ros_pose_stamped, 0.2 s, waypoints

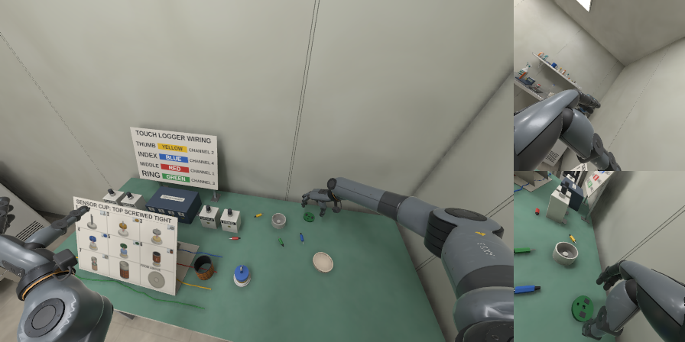R 643 -343 76, 2 1 -100, 77 64 2, 70, tips 17 4 124, 28 90 125, 6 90 125, -13 41 66. L 429 387 469, 99 12 -3, 10 -92 -38, 96, tips 17 13 122, 29 -106 123, 6 -107 125, -18 -107 121. Base. Camera 134 -11 777, 75 -10 -65, -13 -99 0
right_pose: {position: {x: 0.6425, y: -0.3434, z: 0.0764}, orientation: {x: 0.423, y: 0.906, z: 0.006, w: 0.006}}
right_gripper: {position: 0.0701}
right_thumb: {thumb_x: 0.0166, thumb_y: 0.0035, thumb_z: 0.1239}
right_index: {index_x: 0.0275, index_y: 0.0903, index_z: 0.1249}
right_middle: {middle_x: 0.0056, middle_y: 0.0900, middle_z: 0.1251}
right_ring: {ring_x: -0.0131, ring_y: 0.0405, ring_z: 0.0664}
left_pose: {position: {x: 0.4288, y: 0.3866, z: 0.4690}, orientation: {x: -0.712, y: 0.098, z: -0.672, w: 0.177}}
left_gripper: {position: 0.0960}
left_thumb: {thumb_x: 0.0168, thumb_y: 0.0126, thumb_z: 0.1220}
left_index: {index_x: 0.0291, index_y: -0.1059, index_z: 0.1235}
left_middle: {middle_x: 0.0056, middle_y: -0.1069, middle_z: 0.1246}
left_ring: {ring_x: -0.0180, ring_y: -0.1070, ring_z: 0.1210}
base: {forward: 0.0000, left: 0.0000, turn_left: 0.000}

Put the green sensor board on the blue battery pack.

right_pose: {position: {x: 0.6449, y: -0.3418, z: 0.0602}, orientation: {x: 0.419, y: 0.908, z: 0.006, w: 0.006}}
right_gripper: {position: 0.0706}
right_thumb: {thumb_x: 0.0166, thumb_y: 0.0032, thumb_z: 0.1239}
right_index: {index_x: 0.0273, index_y: 0.0908, index_z: 0.1248}
right_middle: {middle_x: 0.0056, middle_y: 0.0902, middle_z: 0.1251}
right_ring: {ring_x: -0.0133, ring_y: 0.0403, ring_z: 0.0658}
left_pose: {position: {x: 0.4291, y: 0.3867, z: 0.4691}, orientation: {x: -0.712, y: 0.098, z: -0.673, w: 0.176}}
base: {forward: 0.0003, left: 0.0000, turn_left: -0.001}
